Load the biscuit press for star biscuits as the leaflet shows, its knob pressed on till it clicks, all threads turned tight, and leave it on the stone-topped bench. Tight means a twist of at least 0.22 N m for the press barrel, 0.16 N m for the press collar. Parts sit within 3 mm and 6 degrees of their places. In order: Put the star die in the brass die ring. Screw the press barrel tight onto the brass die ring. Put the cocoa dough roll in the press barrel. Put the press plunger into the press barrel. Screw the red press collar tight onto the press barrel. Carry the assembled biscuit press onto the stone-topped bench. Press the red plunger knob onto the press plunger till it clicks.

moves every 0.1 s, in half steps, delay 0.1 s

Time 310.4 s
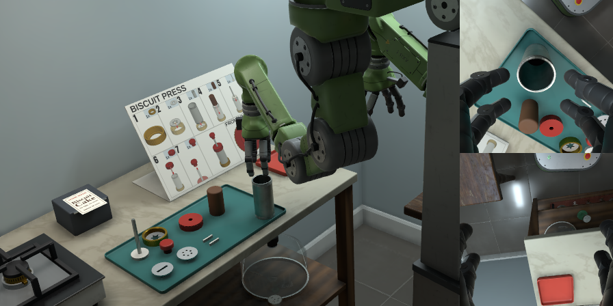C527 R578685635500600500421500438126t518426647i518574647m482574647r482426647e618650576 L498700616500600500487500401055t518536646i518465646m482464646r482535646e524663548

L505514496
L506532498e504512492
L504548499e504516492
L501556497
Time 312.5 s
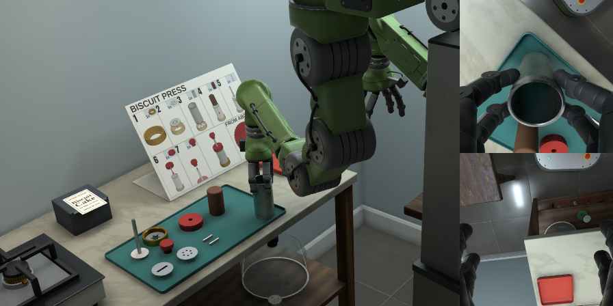C527 R578685635500600500421500438126t518426647i518574647m482574647r482426647e618650576 L498716616500600500487500401032t519524645i518476645m482474646r482525646e526669546

L497472497
L490446495500498500500
L471426491500488500500t499482493i500528489m500529488r500470487
L450422484500476500500t499479492i500531486m500533486r500466485e479450512
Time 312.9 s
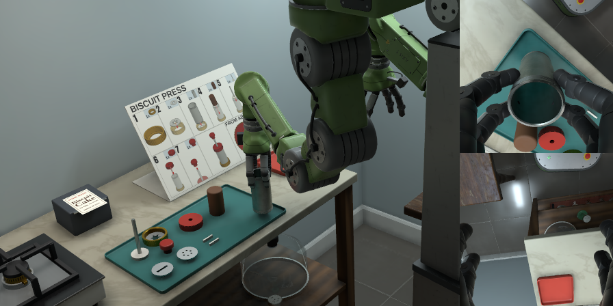C527 R578685635500600500421500438126t518426647i518574647m482574647r482426647e618650576 L497709616500600500488500401032t519524645i518476645m482474646r482525646e525667546

L427428480500460500500t499476490i500535484m500536483r500462482e474442510
L410444475500448500500t500475489i500537482m500538481r500461480e467442510
L400464470498444501500e461454510
L395474470498442501500m500538482e455472512
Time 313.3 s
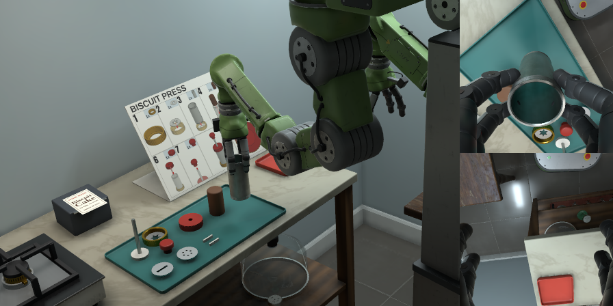C527 R578685635500600500421500438126t518426647i518574647m482574647r482426647e618650576 L481696611500600500518500402031t519523645i518476645m482475645r482525646e520657548

L394486470500442500500e450486514
L394496470501442502500e450492514
L394504470501442502500
L394510470499442503500
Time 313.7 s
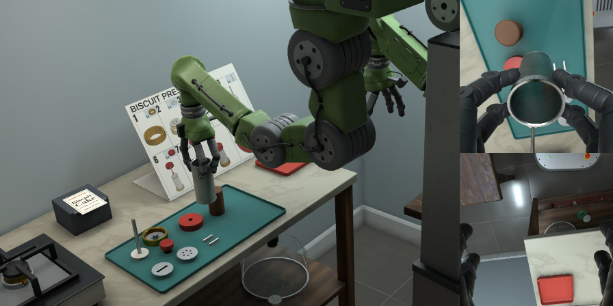C527 R578685635500600500421500438126t518426647i518574647m482574647r482426647e618650576 L459694606501600500557499418031t520523645i518476645m482475645r482525646e510653551

L395516470499444503500
L398524471501444502500
L406532475501442504500
L419536476501444504500
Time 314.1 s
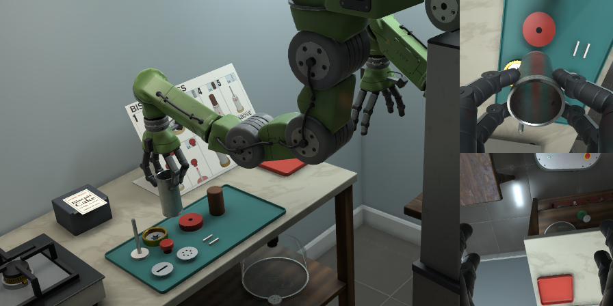C527 R578685635500600500421500438126t518426647i518574647m482574647r482426647e618650576 L437699600501600499585498447031t520523645i518476645m482475645r482525646e497653554

L444536482501454502500
L469532490501466502500
L489518498501482504500
hold
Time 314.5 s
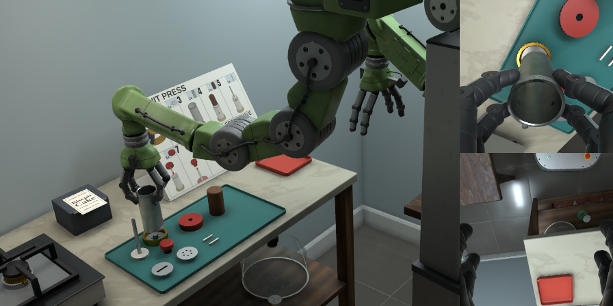C527 R577685635500600500421500438126t518426647i518574647m482574647r482426647e618650576 L426706597501600499597498475031t520523645i518476645m482475645r482525646e489654554

L504498499
hold
hold
hold
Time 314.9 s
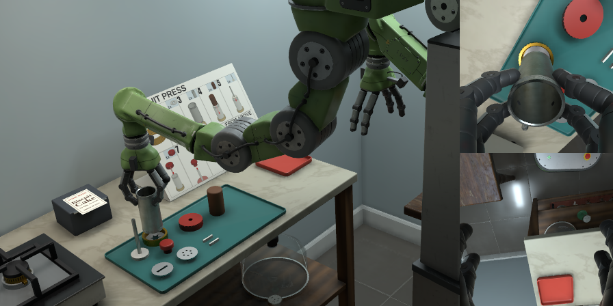C527 R578685635500600500421500438126t518426647i518574647m482574647r482426647e618650576 L426706597500600500597500476031t520523645i518476645m482475645r482525646e489654554

L503500501
hold
Lt498476490i501537482m501538482r501461481
Li501537482m501538482r501461481
Li501537482m501538482r501461481
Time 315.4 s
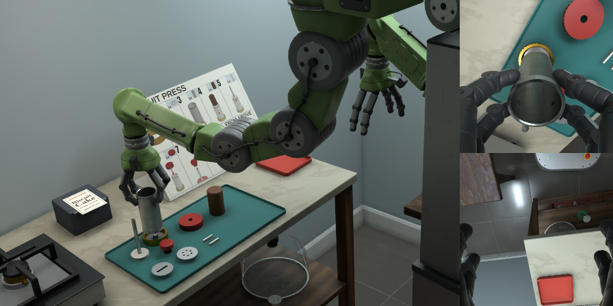C527 R577685635500600500421500438126t518426647i518574647m482574647r482426647e618650576 L426707597500600500597500476031t519523645i518476645m482475645r482525646e489655554

Li501537482m501538482r501461481
L503504501i501537482m501538482r501461481
L503516503i501537482m501538482r501461481
L505524502i501537482m501538482r501461481
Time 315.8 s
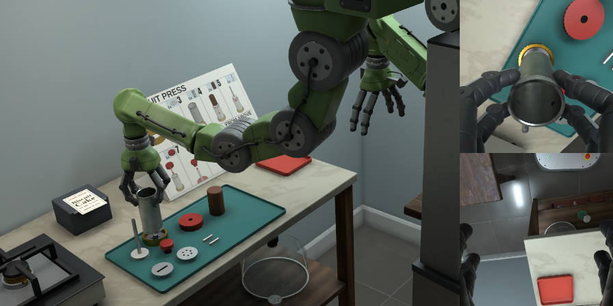C527 R578685635500600500421500438126t518426647i518574647m482574647r482426647e618650576 L426708598500600500597500476031t519523645i518476645m482475645r482525646e489655554

L504528501i501537482m501538482r501461481
L502524499i501537482m501538482r501461481
L501522497i501537482m501538482r501461481
L502514499i501537482m501538482r501461481
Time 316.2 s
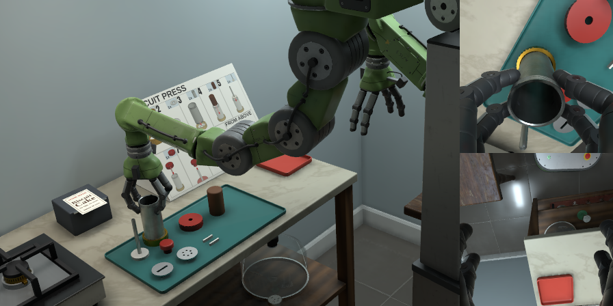C527 R578685635500600500421500438126t518426647i518574647m482574647r482426647e618650576 L426713598500600500597500476031t519523645i518476645m482475645r482525646e490656554

Li501536482m501538482r501461481
Li501537482m501538482r501461481
Li501537482m501538482r501461481
Li501537482m501538482r501462481
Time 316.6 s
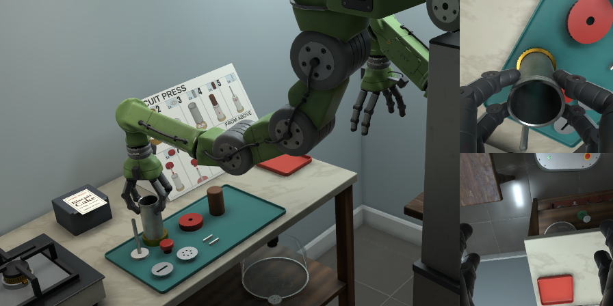C527 R578685635500600500421500438126t518426647i518574647m482574647r482426647e618650576 L426714598500600500597500476031t519523645i518476645m482475645r482525646e489656555

L503510497499512498500i502536482m501538482r501461481
L503510497499532498500i502536482m502538482r501461481
L503510497500560500500i502537482m502538482r501461481
L503510497500588500500i502536482m502538482r502462481
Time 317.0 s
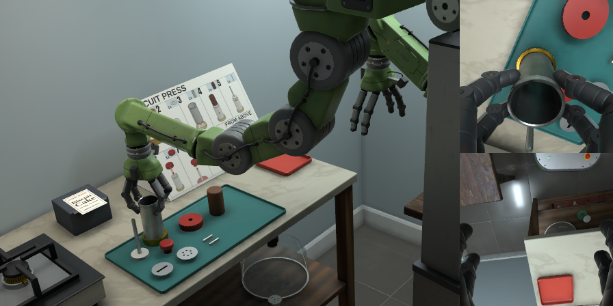C527 R578685635500600500421500438126t518426647i518574647m482574647r482426647e618650576 L426714598500600500594500467031t519523645i518476645m482475645r482525645e489656555

L503510497498606501500i502536482m502538482r502462481
L502510499498612501500i502536482m502538482r502462481
L502510499500612500500i502536482m502538482r502462481
L504510499499612498500i502536483m502538482r502461481
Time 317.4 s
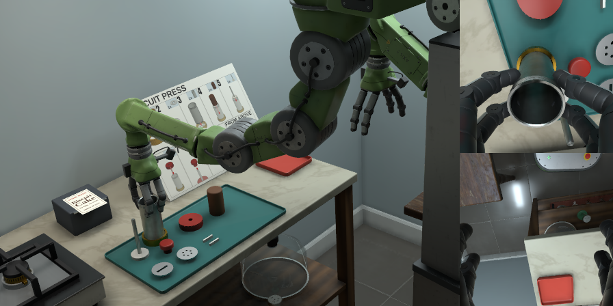C527 R578685635500600500421500438126t518426647i518574647m482574647r482426647e618650576 L426714598499600500543500410031t519523645i518476645m482475645r482525645e489655555

L503510497499612498500i502536483m502538482r502461481
L504510499499612498500i502536483m502538482r502461481
L504510499500612500500i502536483m502538482r502461481
L504510499500612500500i502536483m502538482r502461481
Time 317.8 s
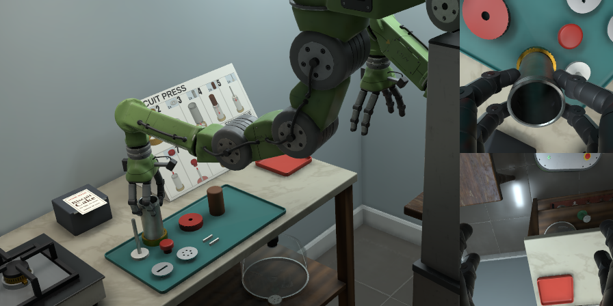C527 R578685635500600500421500438126t518426647i518574647m482574647r482426647e618650576 L426714598500600500466500406031t519523645i518476645m482475645r482525645e489653554

L504510499500612500500i502536483m502538482r502461481
L504510499499614498500i502536483m502538482r502461481
L504510499499612498500i502536483m502538482r502461481
L504510501499612498500i502536483m502538482r502461481
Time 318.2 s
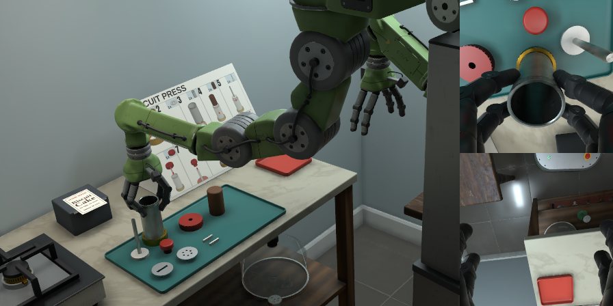C527 R578685635500600500421500438126t518426647i518574647m482574647r482426647e618650576 L426714598500600500409500458031t519523645i518476645m482475645r482525645e489652554

L506510500500612500500i502536483m502538482r502461481
L506508500500612500500i502536483m502538482r502461481
L506508498500612500500i502536483m502538482r502461481e502484499
L506510498499612498500i502536483m502538482r502461481
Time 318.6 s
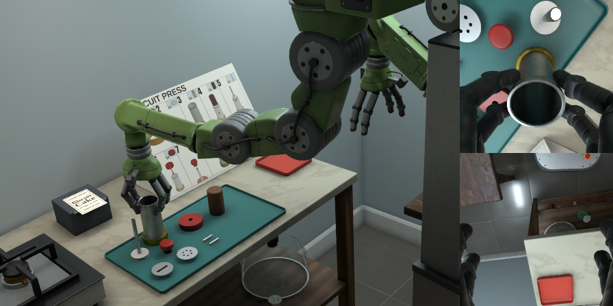C527 R578685635500600500421500438126t518426647i518574647m482574647r482426647e618650576 L425714598499600500406499534031t519523645i518476645m482475645r482525645e489650554

L506508498499612498500i502536483m502538482r502461481
L508508497500612500500i502536483m502538482r502461481
L508508497500612500500i502536483m502538482r502461481
L508508497499612498500i502536483m502538482r502461481
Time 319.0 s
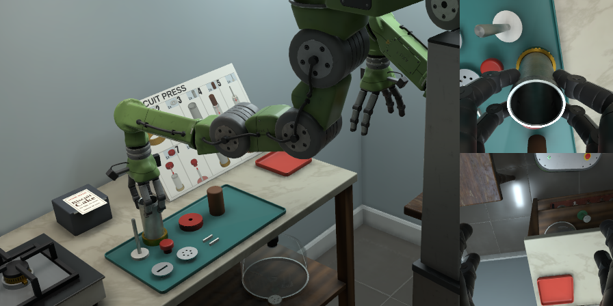C527 R578685635500600500421500438126t518426647i518574647m482574647r482426647e618650576 L425714598499600500459499591031t519523645i518476645m482475645r482525646e489646555

L505508496497612499500i502536483m502538482r502461481
L505508496500612500500i502536483m502538482r502461481
L505508496500612500500i502536483m502538482r502461481
L504508494499612498500i502536483m502538482r502461481
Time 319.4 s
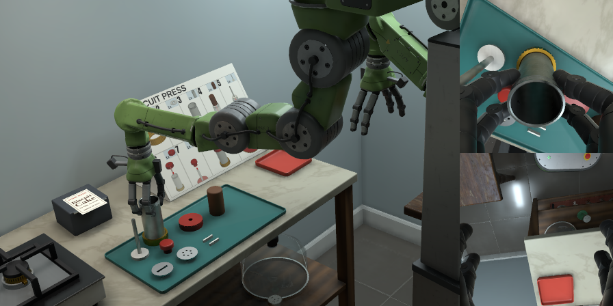C527 R578685635500600500421500438126t518426647i518574647m482574647r482426647e618650576 L426714598500600500535500594031t519523645i518476645m482475645r482525645e489644555

L504508494497600499500i502536483m502538482r502461481
L504508494500580500500i502536483m502538482r502461481e502504499
L504508494500552500500i502536483m502538482r502461481
L504508494499524498500i502536483m502538482r502461481
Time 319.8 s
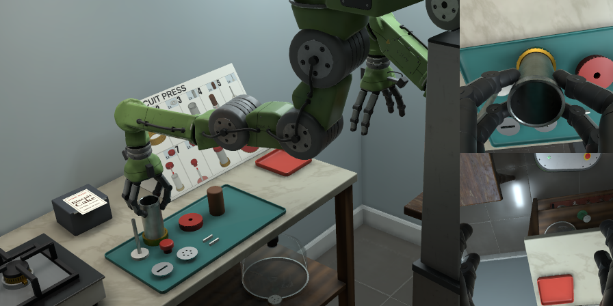C527 R578685635500600500421500438126t518426647i518574647m482574647r482426647e618650576 L426714599500600501584500554031t519523645i518476645m482475645r482525645e489642555

Li502536483m502538482r502461481
Li502536483m502538482r502461481
Li502536483m502538482r502461481
L502506495t500487496i501520493m501521493r501479493
L502500495t500500499i500501500m500501500r500499500
L502498495t500501500i500499500m500499500r500501500
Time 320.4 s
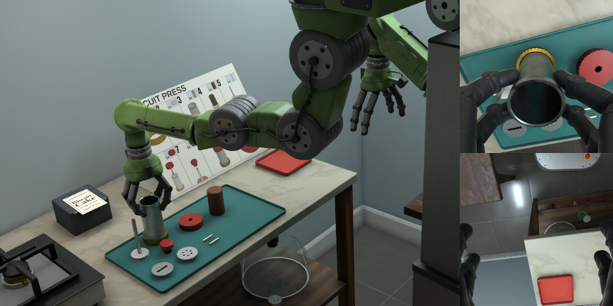C527 R578685635500600500421500438126t518426647i518574647m482574647r482426647e618650576 L426714598500600500587500549032t519524645i518476645m482474646r482525646e489642555

L502498495t500501500i500499500m500499500r500501500
Lt500501500i500499500m500499500r500501500
Lt500502500i500498500m500498500r500501500
L504498499501490502500t499507500i500493500m500494500r500506500
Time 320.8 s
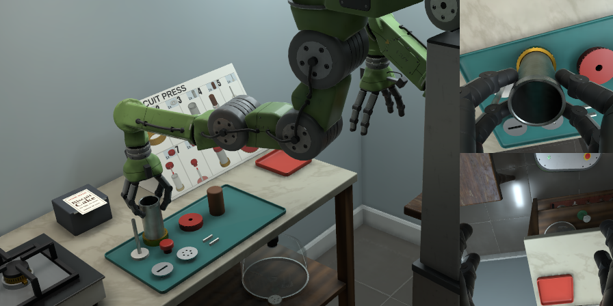C527 R578685635500600500421500438126t518426647i518574647m482574647r482426647e618650576 L426714598501600500587500549037t519527645i518473646m482472646r482528646e489642555

L504498499501468502500t499508501i500492501m500493501r500507501
L502498499500440500500m500495501r500505501
L502498499500414500500t500502501i500497501
L500498500500398500500
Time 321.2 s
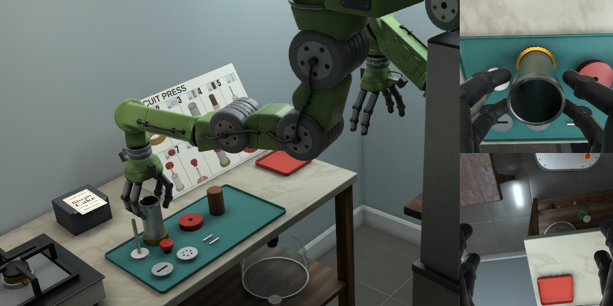C527 R578685635500600500421500438126t518426647i518574647m482574647r482426647e618650576 L426714598500600500569500573053t518534646i518466647m482466647r482534647e489643554

L504500499500392500500
L501498497500392500500
L504498499500392500500
L502498499500392500500
